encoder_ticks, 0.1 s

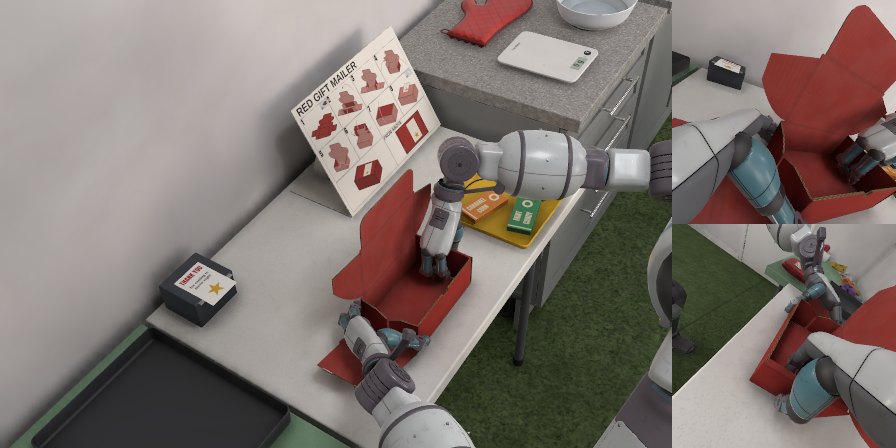R joints 39 28 -35 91 62 -82 -58, 608 -121 28, 0 -14 -99, 0 99 -14, 8, tips 22 41 152, 30 69 153, 5 70 153. L joints 22 37 -35 96 75 -24 24, 618 84 37, 0 -84 -55, -100 0 0, 119, tips 21 21 147, 31 -137 148, 6 -135 151. Torso joints 540. Base. Camera 22 942 1338, 46 -55 -69, -81 -58 -8
2495,2368,1645,3086,2752,1118,1384,8,22,41,152,30,69,153,5,70,153,2303,2473,1653,3136,2902,1772,2324,119,21,21,147,31,-137,148,6,-135,151,540,0,0,2048

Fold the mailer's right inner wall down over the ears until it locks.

2494,2369,1646,3085,2753,1117,1384,15,22,36,152,30,74,153,5,75,153,2303,2473,1653,3135,2904,1772,2321,119,19,17,148,31,-131,150,6,-130,152,540,0,0,2048
